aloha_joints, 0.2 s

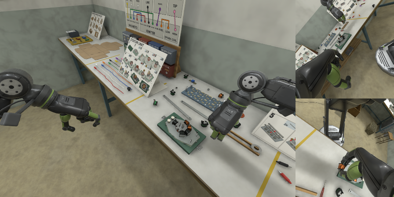R joints 91 54 -91 99 111 -87 -89, 426 -246 945, 21 -19 -96, -65 70 -29, 19, tips 15 28 124, 24 62 125, 6 62 125, -10 43 56, -22 42 51. L joints 31 65 -11 123 100 -87 -25, 360 255 1005, -1 0 -100, -36 93 0, 37, tips 15 -11 114, 15 -83 115, 6 -43 74, -10 -40 66, -21 -39 60. Torso joints 407. Base. Head 6 41. Camera 106 8 1384, 75 7 -66, 10 -100 0
[0.540, 1.142, -0.191, 2.139, 1.746, -1.512, -0.438, 0.39, 0.015, -0.011, 0.114, 0.015, -0.083, 0.115, 0.006, -0.043, 0.074, -0.010, -0.040, 0.066, -0.021, -0.039, 0.060, 1.584, 0.947, -1.595, 1.735, 1.929, -1.523, -1.553, 0.20, 0.015, 0.028, 0.124, 0.024, 0.062, 0.125, 0.006, 0.062, 0.125, -0.010, 0.043, 0.056, -0.022, 0.042, 0.051, 0.407, 0.000, 0.000, 0.000, 0.099, 0.719]

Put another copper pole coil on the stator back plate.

[0.543, 1.143, -0.191, 2.139, 1.749, -1.514, -0.436, 0.39, 0.015, -0.011, 0.114, 0.015, -0.083, 0.115, 0.006, -0.044, 0.074, -0.010, -0.040, 0.066, -0.021, -0.039, 0.060, 1.598, 0.799, -1.612, 1.644, 1.965, -1.486, -1.507, 0.05, 0.017, 0.038, 0.121, 0.023, 0.056, 0.124, 0.006, 0.057, 0.123, -0.010, 0.043, 0.056, -0.022, 0.042, 0.051, 0.406, 0.000, 0.000, 0.000, 0.101, 0.718]
